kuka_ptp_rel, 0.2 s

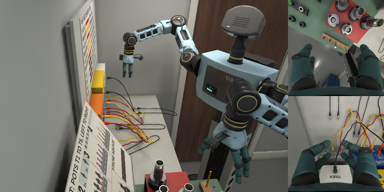R joints 40 132 -55 111 116 -70 -73, 270 -560 1092, 5 -3 -100, 51 86 0, 25, tips 19 -20 131, 19 21 131, -19 21 131, -19 -21 131. L joints 91 53 -65 96 -86 116 -46, 471 270 1175, 0 0 -100, 0 -100 0, 112, tips 19 66 131, 19 -66 131, -19 -66 131, -19 66 131. Torso joints 759. Base. Camera 952 484 1646, -54 -68 -49, -80 60 5

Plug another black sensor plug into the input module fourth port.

R: PTP_REL {A1 0.76, A2 3.95, A3 -6.34, A4 7.69, A5 -1.17, A6 5.03, A7 0.78}
R: GRIP(24.9)
L: PTP_REL {A1 0.08, A2 -0.09, A3 0.01, A4 -0.11, A5 0.02, A6 0.09, A7 -0.01}
